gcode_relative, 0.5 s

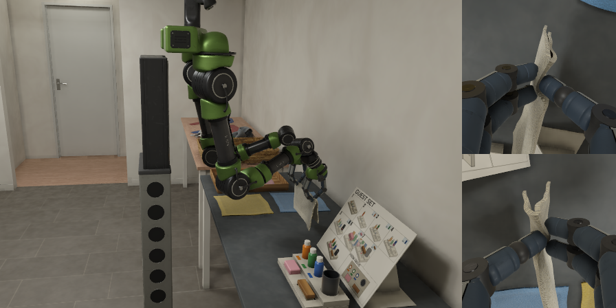R 542 -81 1000, 0 0 -100, -100 9 0, 0, tips 0 -2 141, 12 13 145, -12 13 145. L 541 117 1003, 0 1 -100, 100 9 0, 0, tips 0 9 146, 12 -9 146, -12 -8 147. Base. Camera -129 -1536 1632, 20 94 -28, 98 -20 3

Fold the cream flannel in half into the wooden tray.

G4 P0
